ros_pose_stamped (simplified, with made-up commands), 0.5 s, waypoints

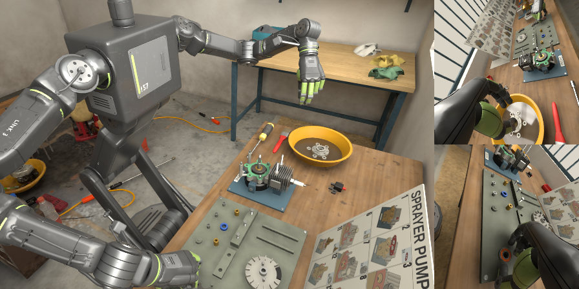R 415 -360 829, -1 0 -100, 50 87 0, 23, tips 16 20 107, 17 73 107, 6 44 75, -10 40 66, -21 39 59. L 494 280 1032, 2 -1 -100, -48 87 -1, 26, tips 15 -26 124, 23 -67 125, 6 -67 125, -10 -40 66, -21 -39 60. Base. Camera 662 -599 1476, -40 69 -60, 87 49 -2
right_pose: {position: {x: 0.4147, y: -0.3601, z: 0.8292}, orientation: {x: -0.259, y: -0.966, z: 0.000, w: 0.004}}
right_gripper: {position: 0.0233}
right_thumb: {thumb_x: 0.0163, thumb_y: 0.0201, thumb_z: 0.1065}
right_index: {index_x: 0.0170, index_y: 0.0732, index_z: 0.1074}
right_middle: {middle_x: 0.0060, middle_y: 0.0436, middle_z: 0.0747}
right_ring: {ring_x: -0.0103, ring_y: 0.0403, ring_z: 0.0656}
right_little: {little_x: -0.0212, little_y: 0.0394, little_z: 0.0592}
left_pose: {position: {x: 0.4936, y: 0.2802, z: 1.0323}, orientation: {x: -0.250, y: 0.968, z: -0.005, w: 0.007}}
left_gripper: {position: 0.0260}
left_thumb: {thumb_x: 0.0153, thumb_y: -0.0262, thumb_z: 0.1241}
left_index: {index_x: 0.0233, index_y: -0.0673, index_z: 0.1249}
left_middle: {middle_x: 0.0063, middle_y: -0.0672, middle_z: 0.1251}
left_ring: {ring_x: -0.0102, ring_y: -0.0399, ring_z: 0.0660}
left_little: {little_x: -0.0212, little_y: -0.0395, little_z: 0.0596}
base: {forward: 0.0000, left: 0.0000, turn_left: 0.000}

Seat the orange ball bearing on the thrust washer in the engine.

right_pose: {position: {x: 0.4142, y: -0.3603, z: 0.8256}, orientation: {x: -0.260, y: -0.966, z: 0.000, w: 0.004}}
right_gripper: {position: 0.0215}
right_thumb: {thumb_x: 0.0168, thumb_y: 0.0225, thumb_z: 0.1065}
right_index: {index_x: 0.0164, index_y: 0.0711, index_z: 0.1077}
right_middle: {middle_x: 0.0060, middle_y: 0.0434, middle_z: 0.0740}
right_ring: {ring_x: -0.0103, ring_y: 0.0402, ring_z: 0.0656}
right_little: {little_x: -0.0208, little_y: 0.0394, little_z: 0.0593}
left_pose: {position: {x: 0.4932, y: 0.2801, z: 1.0324}, orientation: {x: -0.250, y: 0.968, z: -0.006, w: 0.007}}
left_thumb: {thumb_x: 0.0152, thumb_y: -0.0257, thumb_z: 0.1246}
left_index: {index_x: 0.0233, index_y: -0.0675, index_z: 0.1249}
left_middle: {middle_x: 0.0063, middle_y: -0.0678, middle_z: 0.1251}
left_ring: {ring_x: -0.0103, ring_y: -0.0401, ring_z: 0.0652}
left_little: {little_x: -0.0209, little_y: -0.0395, little_z: 0.0598}
